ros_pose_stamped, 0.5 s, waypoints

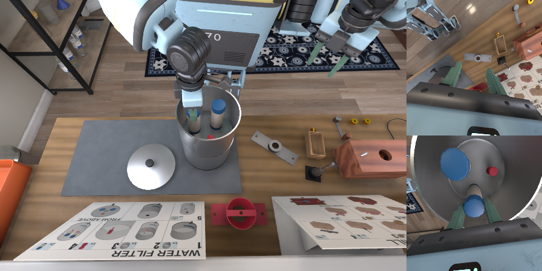R 438 -58 281, 0 -1 -100, 98 21 0, 42. L 295 295 366, 0 0 -100, 61 79 0, 56. Base. Camera 754 14 750, -45 -6 -89, -13 99 0
right_pose: {position: {x: 0.4382, y: -0.0584, z: 0.2808}, orientation: {x: 0.627, y: 0.779, z: -0.002, w: 0.004}}
right_gripper: {position: 0.0423}
left_pose: {position: {x: 0.2949, y: 0.2954, z: 0.3658}, orientation: {x: -0.323, y: -0.946, z: 0.001, w: 0.001}}
left_gripper: {position: 0.0562}
base: {forward: 0.0000, left: 0.0000, turn_left: 0.000}

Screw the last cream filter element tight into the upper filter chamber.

right_pose: {position: {x: 0.4383, y: -0.0586, z: 0.2836}, orientation: {x: 0.610, y: 0.793, z: 0.001, w: 0.000}}
right_gripper: {position: 0.0573}
left_pose: {position: {x: 0.2944, y: 0.2950, z: 0.3658}, orientation: {x: -0.323, y: -0.946, z: 0.004, w: -0.002}}
base: {forward: -0.0002, left: -0.0003, turn_left: 0.000}
